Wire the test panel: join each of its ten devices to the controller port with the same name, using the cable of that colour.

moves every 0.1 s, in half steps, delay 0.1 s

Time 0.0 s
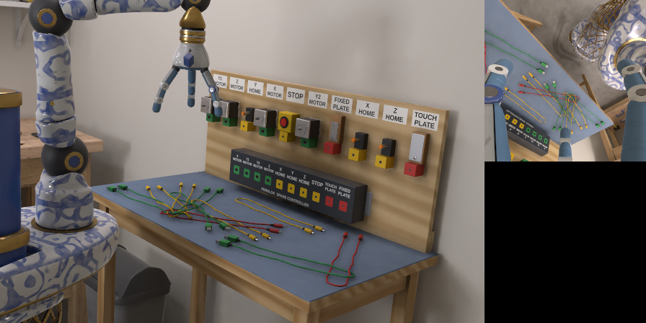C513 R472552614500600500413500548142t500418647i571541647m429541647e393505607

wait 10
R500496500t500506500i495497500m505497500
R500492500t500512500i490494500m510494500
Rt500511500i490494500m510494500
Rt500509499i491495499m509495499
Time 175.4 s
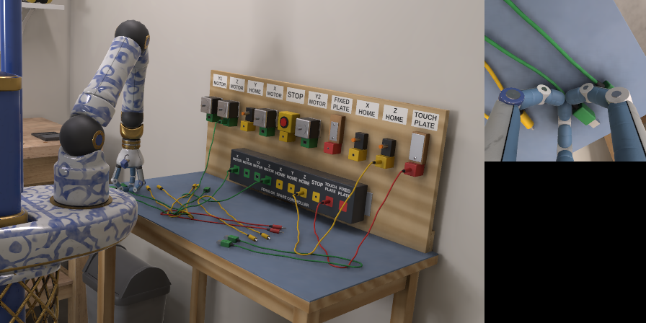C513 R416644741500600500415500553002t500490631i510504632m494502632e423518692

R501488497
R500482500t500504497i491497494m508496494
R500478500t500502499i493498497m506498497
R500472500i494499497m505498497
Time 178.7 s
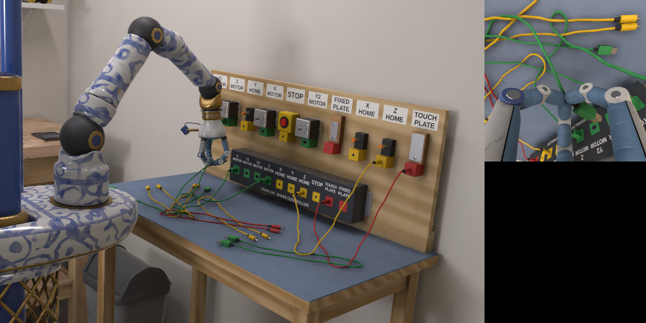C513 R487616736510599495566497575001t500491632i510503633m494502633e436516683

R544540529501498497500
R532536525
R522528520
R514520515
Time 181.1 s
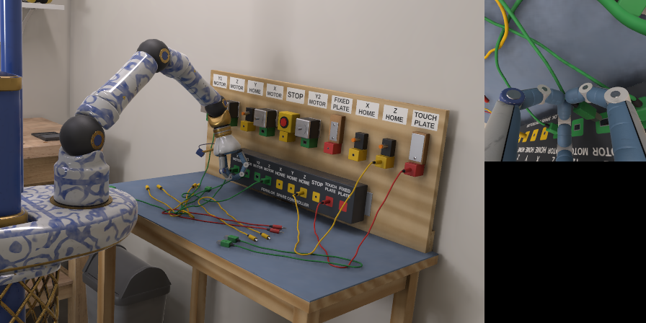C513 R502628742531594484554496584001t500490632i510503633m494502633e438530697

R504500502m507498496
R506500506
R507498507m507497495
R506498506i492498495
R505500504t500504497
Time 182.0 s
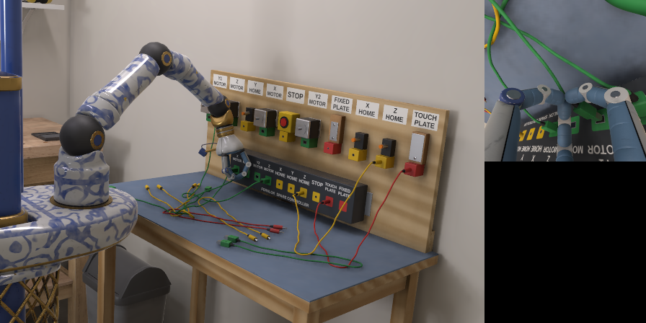C513 R505628744531594484554496584001t500490632i510503633m494502633e439532698

R503498505501502502500
R501496506512506509500
R500494507525510513500t500505497
R497492507531512516500t500506496i490497493m510496493
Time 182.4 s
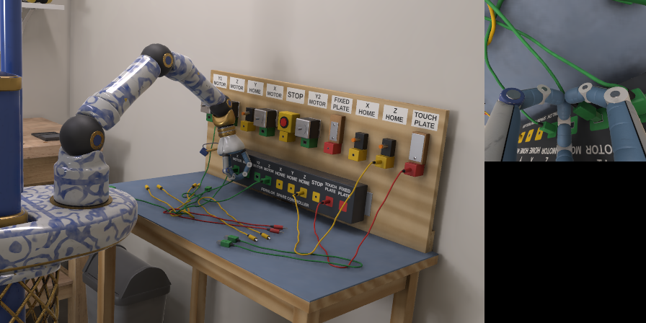C513 R505628745529595487556495583001t500490633i509503633m494501633e441532697

R495490510534512517500i489496493
R496492512534512517500t500507495i488496492m511496492
R497492511532510513500
R501494506521506508500
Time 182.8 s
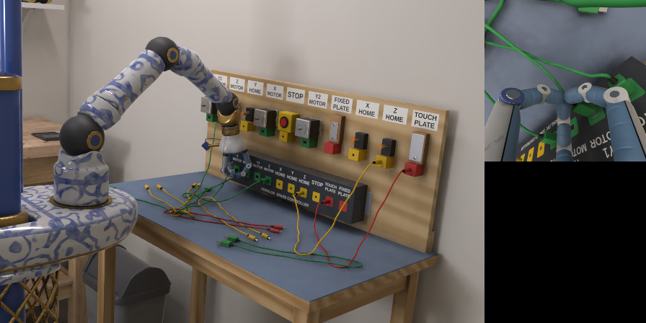C513 R503627747517598507564484575001t500490633i509502633m494501633e445527689

R502496503
hold
hold
R510498505t500509494i486495490m514494489
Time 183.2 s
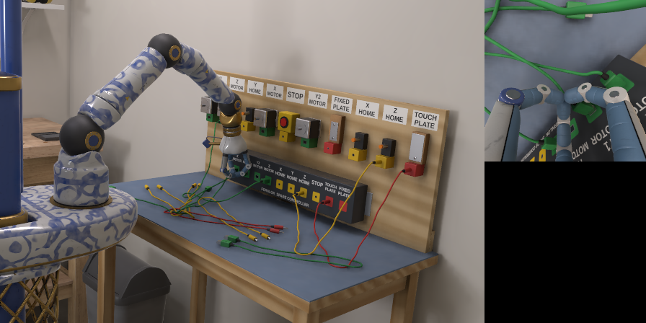C513 R503626747514598515567479572001t500490632i509502633m494501633e447525685

R515498509t500517487i477490479m522489478
R517500513t500524479i470486465m529486463
R517502516t500524478i470486464
R520504518m529486463
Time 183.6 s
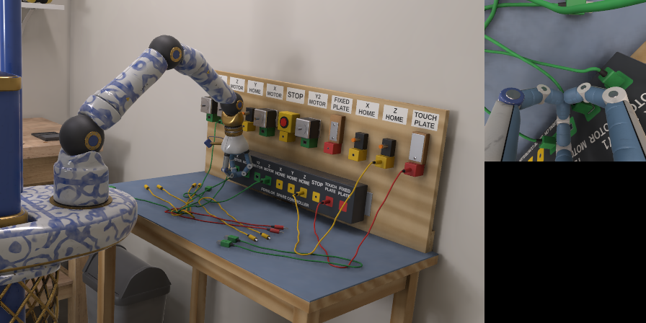C513 R504626748514598515567479572000t500490632i509501633m494500633e448526686

R522504520i471487465
R517502520m530487464
R519500519i471489466
R522498520m530489465
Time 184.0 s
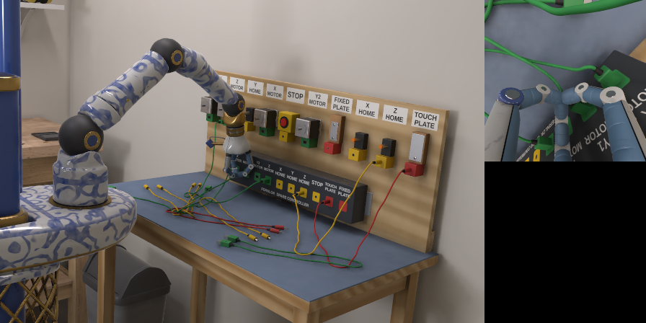C513 R505626750514598515567480572001t500489632i507499631m494497631e449529687

R525496518
R527496516
R528500515
R528502518
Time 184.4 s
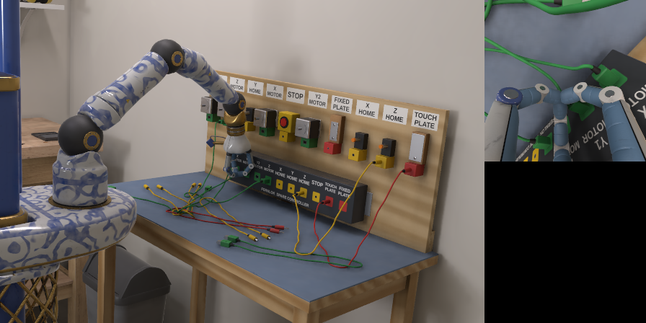C513 R506626750513598515567480572002t500488632i507497631m494496631e450529687

R526504519
R520502513
R513500506
R508500502
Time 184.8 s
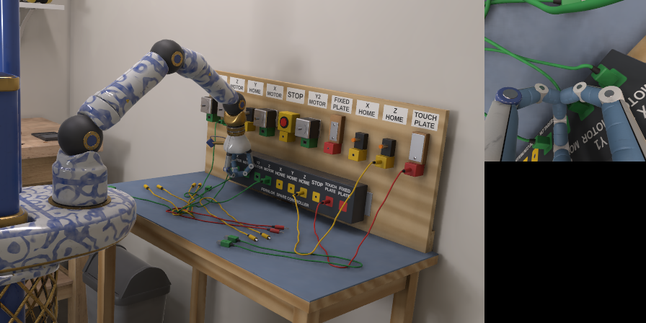C513 R506626750514598515567480572003t500487632i507497631m494495631e450529687

R504500500
R504500500
hold
Rt500525478i471489466
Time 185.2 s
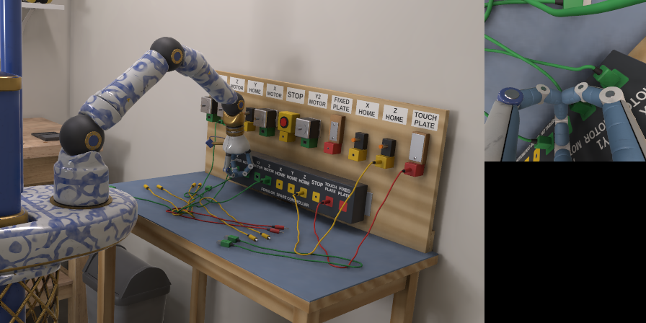C513 R505626749514598516567479572000t500489632i507499632m494497632e449527686

Rm530488464
hold
R506500501
R499500494
R490500487
R490498487i471488465m530487463
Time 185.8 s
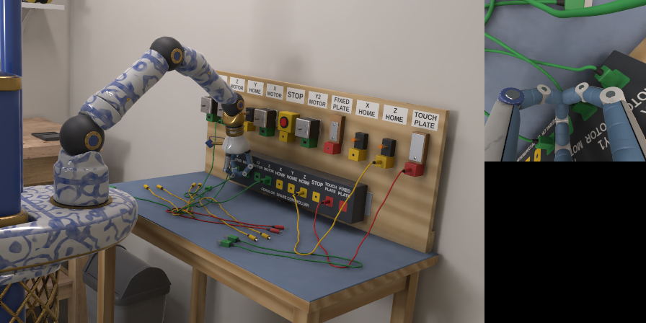C513 R505626749514598516567479572000t500490632i507500632m494498632e448527686

Rt500524477i470486464
Rm531485462
hold
Rt500523478i470485465m531485463
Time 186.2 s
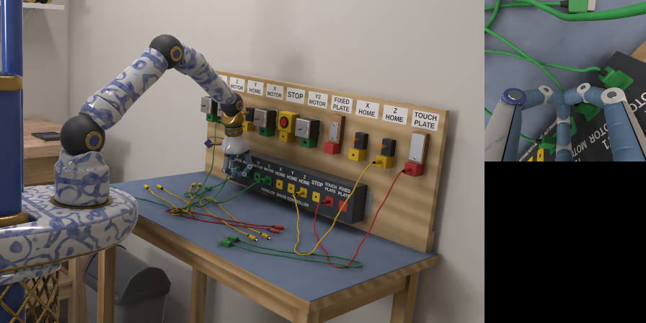C513 R504626748514598516567479571000t500492633i508502633m494500633e448526685

Rt500517484i476489475m524489474
Rt500503494i492498491m507499491
Rt500492499i505505499m493506499
Rt500490501i507506500m490507500
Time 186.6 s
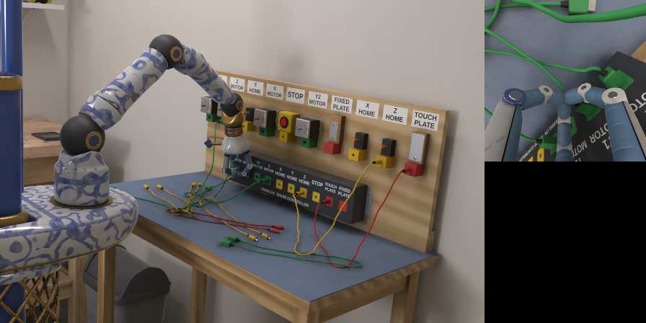C513 R504626748514598516567479571000t500492633i508503633m495502633e448526685

Rt500490501i507506501m489507501
Rt500496501m493505501
R498500501i501501501m498501501
Rt500501500i499499500m501500500
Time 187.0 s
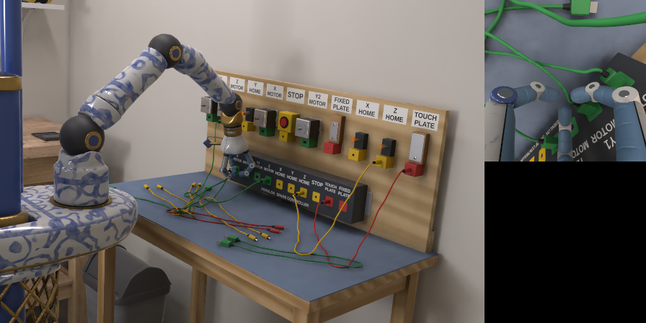C513 R504626747514598516567479572018t500483633i514509632m485508632e447525685

hold
hold
hold
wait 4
R494488494
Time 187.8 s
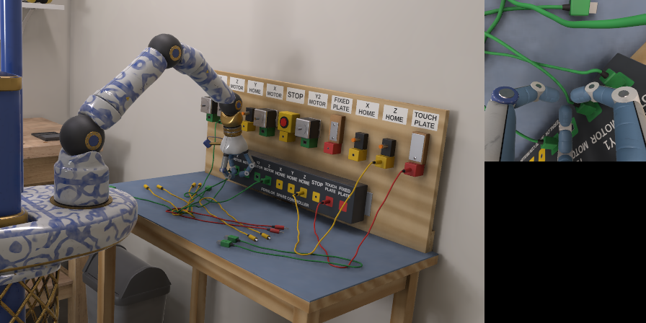C513 R503626747514598516567479572018t500483633i514508633m485509632e447525685

R486474485
R476460477
R467454469
R449452459498496501500
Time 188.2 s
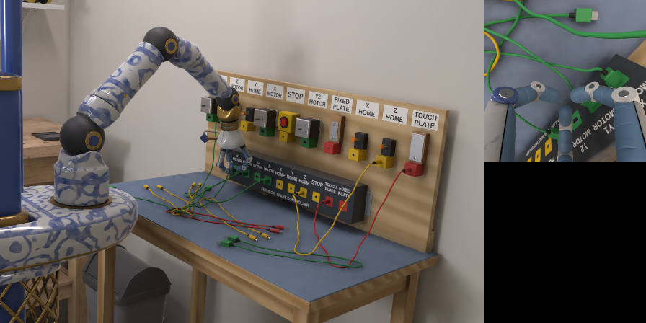C513 R500620744514598516567479571018t500483633i514508633m485509632e444521682

R434456449497492502500
R418466452494488506500
R406476462493484507500
R399484480491480505500
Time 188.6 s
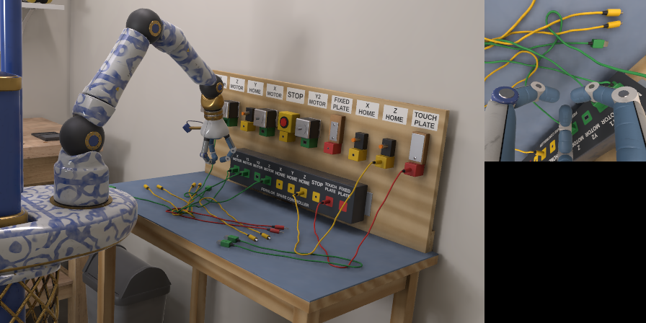C513 R484612734512598515562481576018t500483633i514508633m485509632e435509672

R396492499491476505500
R402506528490476506500
R415518553488476507500
R432528573490476506500
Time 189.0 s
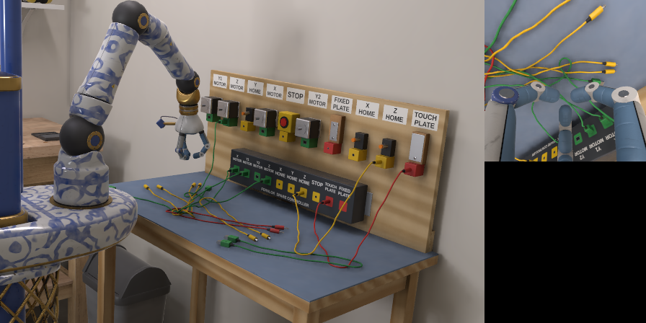C513 R463611736506599510549488586018t500483633i514508633m485509632e426505670

R452536582491476505500
R491542581491478505500
R529546574493478504500
R550540554495482503500
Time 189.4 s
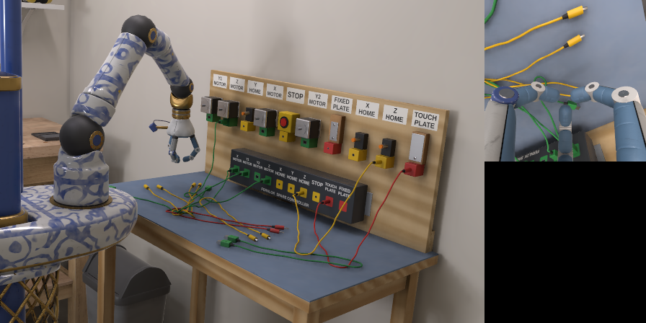C513 R456619753501600503534497594018t500483633i514508633m485509632e429514684

R553530536497486502500
R546520521498490501500
R534514514
R518506506
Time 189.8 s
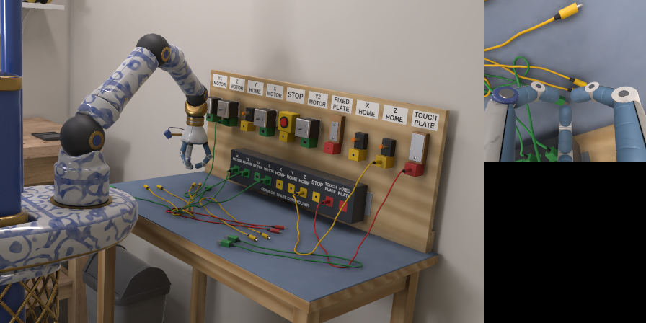C513 R466625760499600500524500597018t500483633i514508633m485509632e438526693

hold
hold
hold
R500508500491496501500t500503500i498498500m502499500
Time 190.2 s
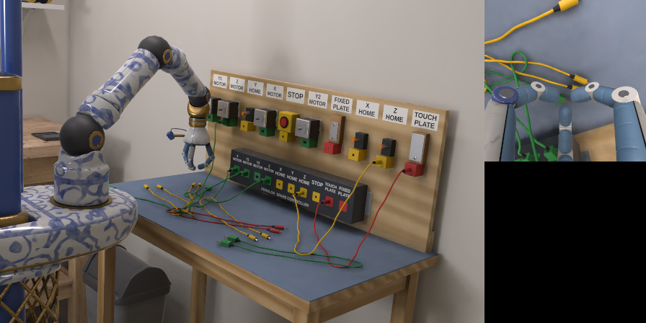C513 R468626761500600500524500597018t500483633i514508633m485509632e439527694

R497520499482494504500t500503499i496498498m503498498
R496530500475492506500t500510494i486492490m513492491
R496534500473490505500t500500499i499500500m501499500
R494540499472490503500t500508496i490494494m510494494
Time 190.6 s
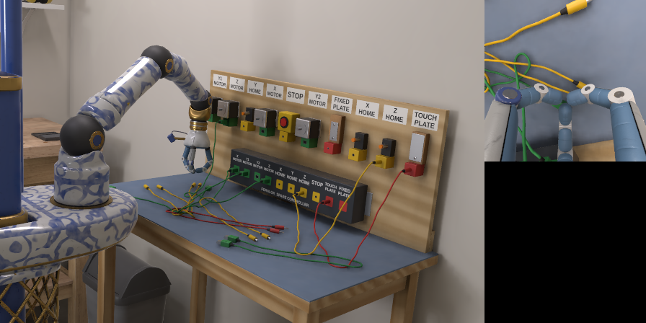C513 R467630760497599486519514597003t500489630i507504628m492505628e440534699

R494544499474490504500t500497504i505503505m496502505
R497540499483494503500t500498503
R499532498491498501500
R499524498m498502501
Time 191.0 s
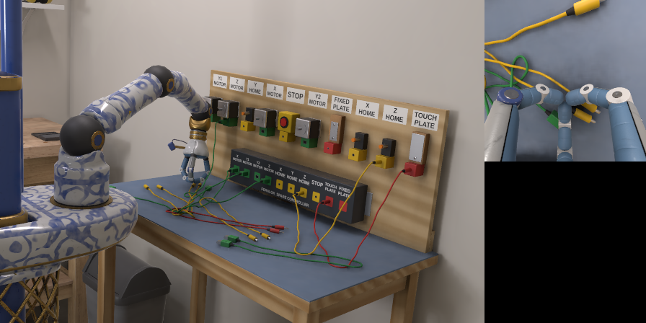C513 R466639760495595471513530595007t500488632i510505632m490505632e440549708

R501516502
R502510508500496500500
R501504516500494500500
R498500527500490500500
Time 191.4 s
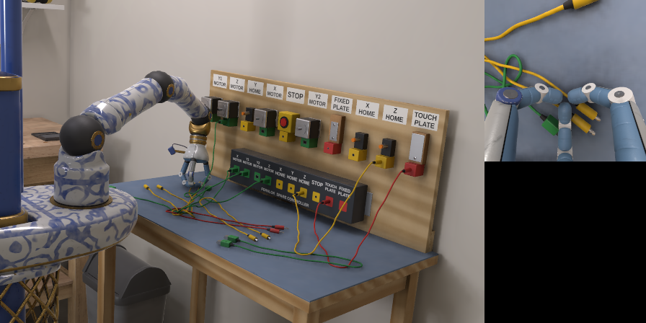C513 R467642760496595469512531594009t500487633i511506633m489506632e440553709

R496500531500484500500
R487502536500480500500m500502501
R478502537500478500500m500503502
R468504532500474500500
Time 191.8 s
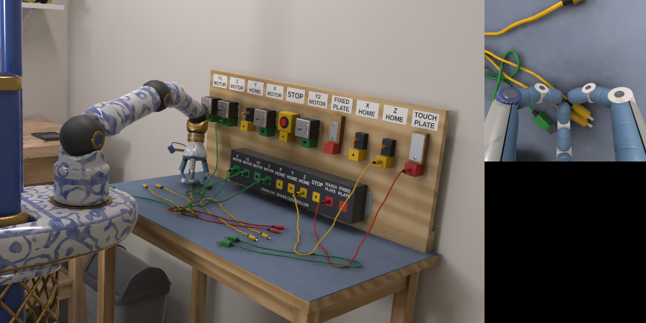C513 R466642766499595469502531595009t500487633i511506633m489504631e438560713

R464504525500474500500m500505503
R460504522500474500500m499506503
R458504524500474500500m499507503
R460504520499474503500
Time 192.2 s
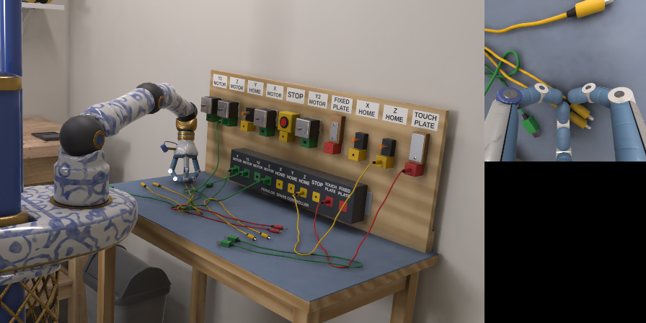C513 R458642773506595470483531594009t500487633i511506633m489503632e432563716

R464504518499476503500m500508503
R471504513498480501500
R476504510500484500500m500509503
R485506507500490500500
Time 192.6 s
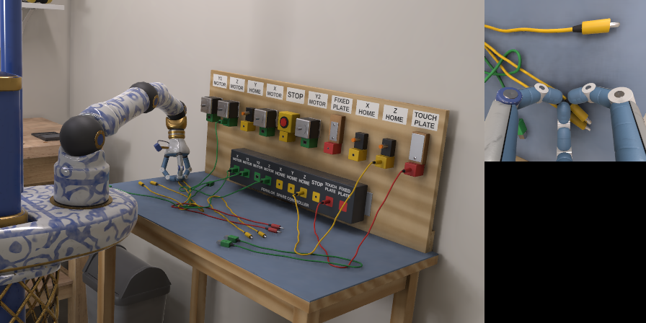C513 R452642776511595471469531590009t500487633i511506633m489504632e428563718

Rm500509503
Rm499509503
hold
R496504500499498503500t500497500i502502500m496511503
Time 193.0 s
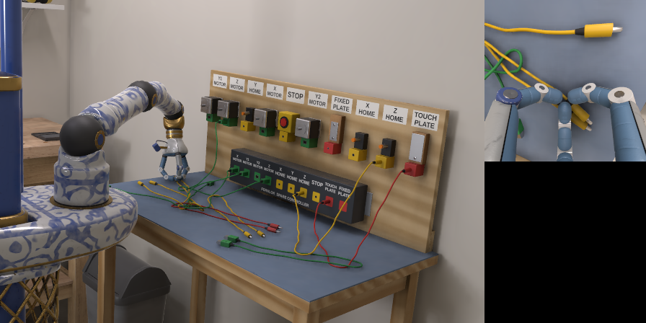C513 R451642777512595472466531589009t500487633i511506633m490505632e427562718

R497504499509498506500t500496500i503502500m495512503
R500502496518500510500t500497500m494511503
R503500489526500512500m494510504
R502500487529500513500m495507503
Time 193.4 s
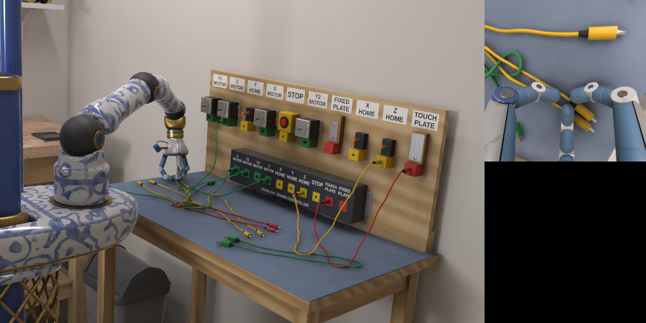C513 R451642776508598481465521591017t500484633i514508633m487512633e429555715

R502498487526500512500m497505502
R504496488522500510500m498501501
R502496492515500505500m499498500
Rm501493499
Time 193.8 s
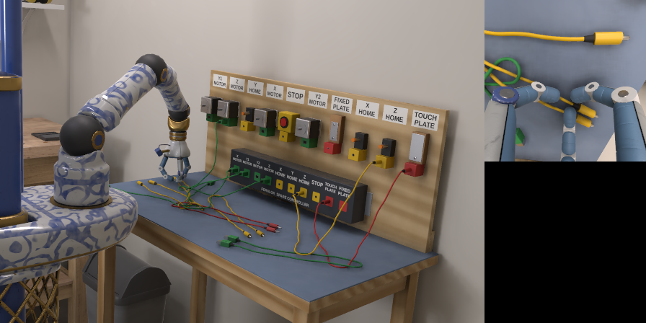C513 R451642774501600499464501593022t500483633i514508633m483517635e435541706

R500500500501500502500m503492498
Rm503494498
hold
R500496500500498500500
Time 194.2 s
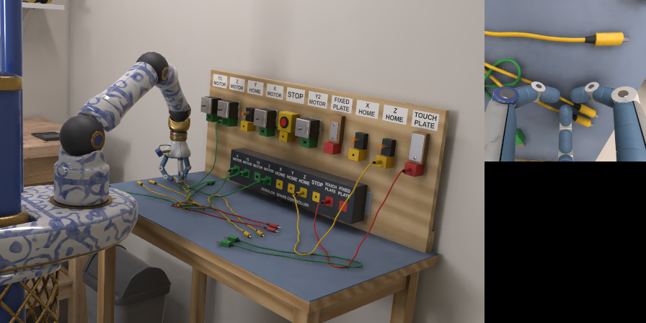C513 R451642774500600500464500593018t500483633i514508633m485510634e436539705

R502486499500486500500
R504472500500472500500
R509456506500460500500
R515446517500456500500
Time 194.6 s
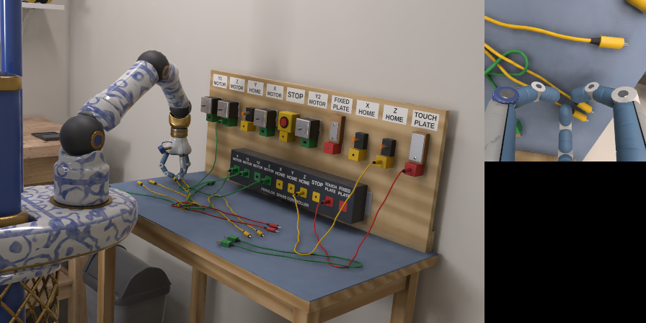C513 R452637774500600500451500587017t500483633i514508633m485509633e436538704

R522450529500456500500
R525460536498462501500
R522474536498476501500
R515484528500490500500
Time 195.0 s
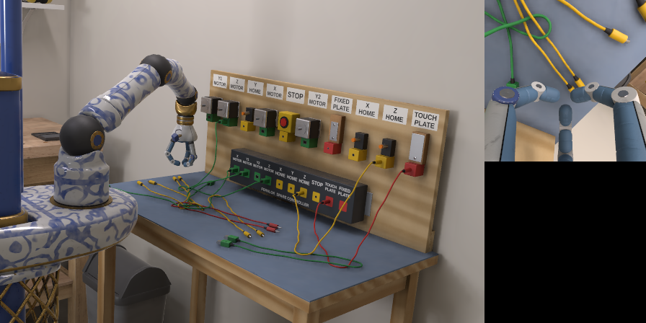C513 R456628780500600500429500570017t500483633i514508633m485509633e438541704

R507492515
hold
R500500500
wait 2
R501508494500498500500
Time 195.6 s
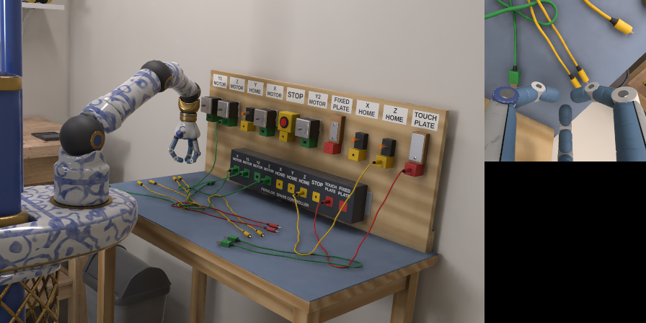C513 R458626783500600500426500567017t500483633i514508633m485509633e438545707

R503518489500496500500
R503526486500494500500
R502532485500494500500
R502538485502496499500
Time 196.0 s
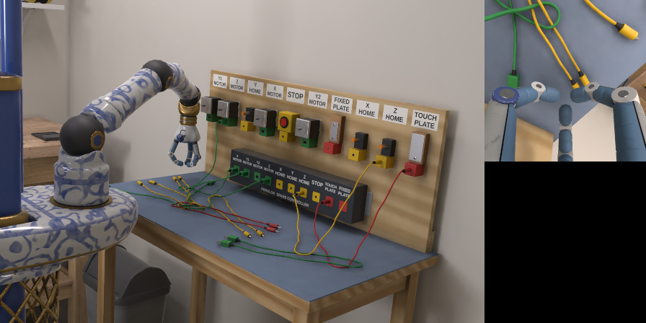C513 R458630782500600499424500565017t500483633i514508633m485509633e439545706

R503542486502496499500
R502538492
R501534497
R501526497
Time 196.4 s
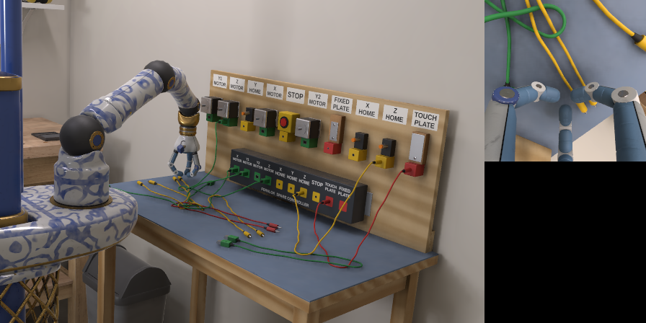C513 R459638779500600500422500563017t500483633i514508633m485509633e441545706

R501518497
R503508501
R507504503
R510504505
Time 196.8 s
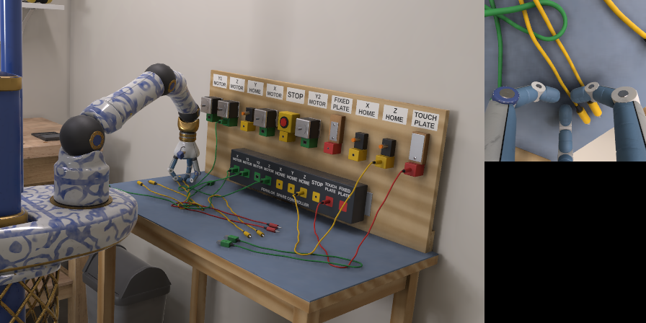C513 R459642779500600500422500563017t500483633i514508633m485509633e442548706

R512504504
R515504505
R515502505
R515502505
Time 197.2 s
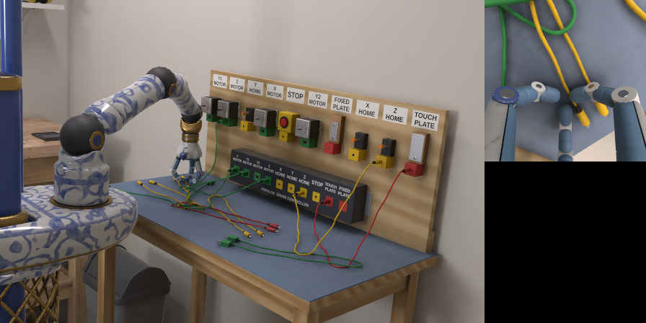C513 R461643780500600500422500563017t500483633i514508633m485509633e442550707

R512502504
hold
hold
hold
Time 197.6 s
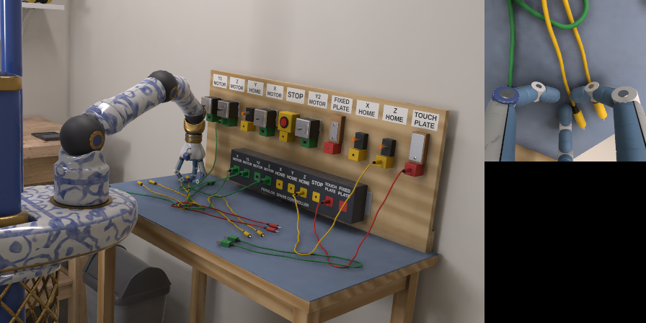C513 R464644781500600500422500563017t500483633i514508633m486509633e443552708

hold
hold
hold
hold
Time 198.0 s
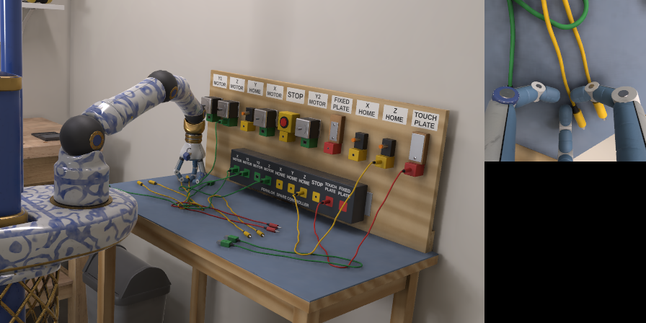C513 R464644781500600500422500563017t500483633i514508633m486509633e443552708

Ri500501500
R500492500
R501478502
R499462503500508500500
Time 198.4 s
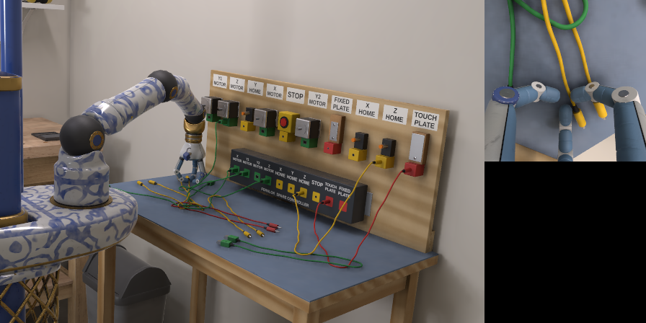C513 R464643781500600500422500563017t500484633i514508633m486509633e443552708

R499450506500522500500
R498448508498542501500i500499500
R498450513498558501500
R498458513500564500500
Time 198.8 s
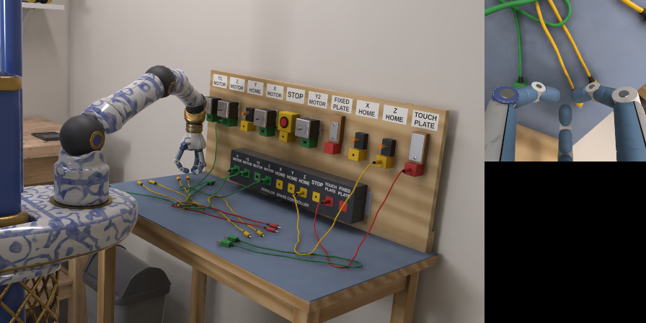C513 R464633782500600500434500575017t500484633i514509633m486509633e441549707

R497466511500560500500
R498478508500544500500
hold
R500498500500506500500
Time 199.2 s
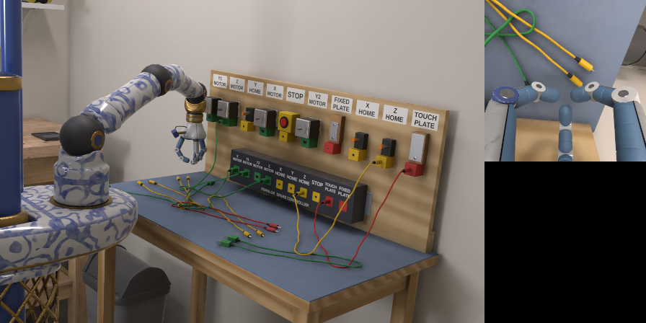C513 R463626784500600500470500595017t500484633i514508633m486509633e438548709

hold
hold
R498512497500510500500t500501499i498499499m502498499
R496522493500524500500t500505497i493496496m507496496
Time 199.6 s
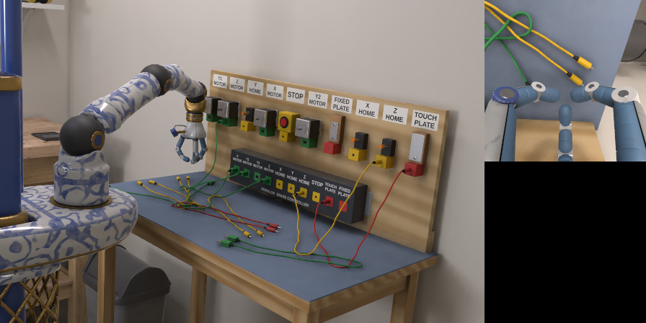C513 R463626784500600500473500596017t500484633i514508633m486509633e438548709

R495532491500534500500t500502499i497499498m503498498
R494538490500538500500t500500501i501501501m500500501
R494546490500536500500
R494548490500530500500
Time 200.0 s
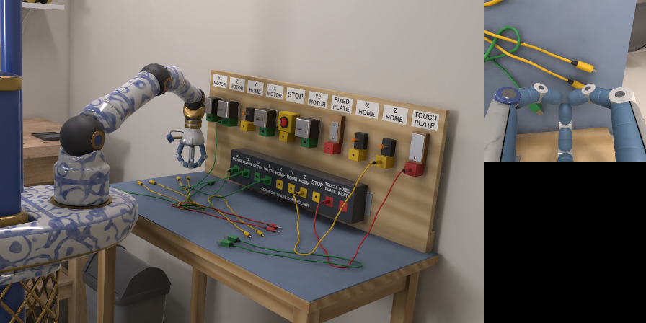C513 R462632783500600500495500600010t500486631i511506631m489506631e438548709

R496544493500518500500
R497536495
R499528498
R499518498
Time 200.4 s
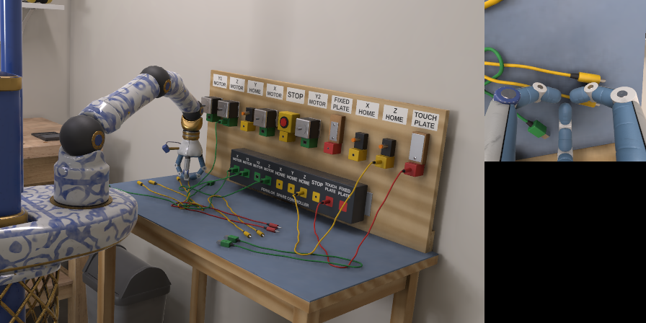C513 R461642781499600500510500600013t500485633i513508633m488507633e437550710

R499512498
hold
hold
Rt500497502i498498500m503498499
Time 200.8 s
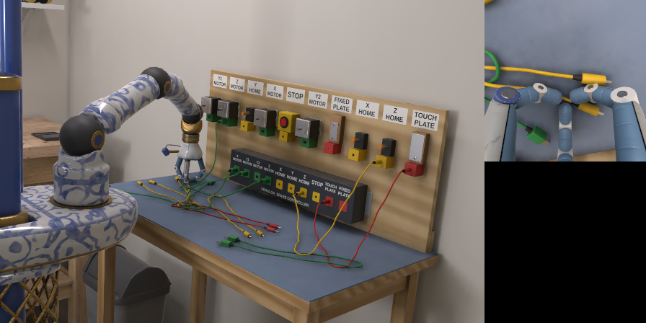C513 R461644781500600500510500600013t500486631i513508632m488507633e438550710

Ri496497500m505497500
R499508503500500500500
Ri496498500m504498500
R500506500i496498500m504498500
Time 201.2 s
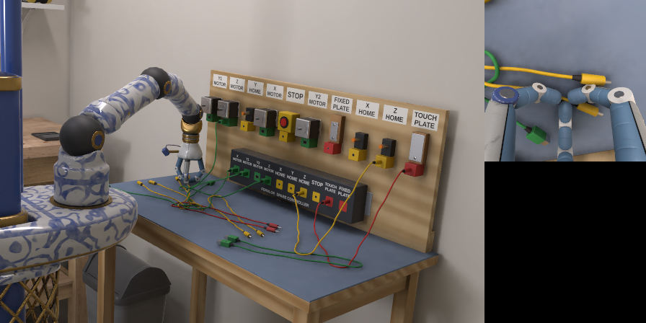C513 R461644781500600500510500600008t500485630i510506633m491505633e438551710

Ri500501500m505497500
Rt500499502i498499499m502499499
Rt500502500i494497496m505497496
Rt500505499i490495493m508495493
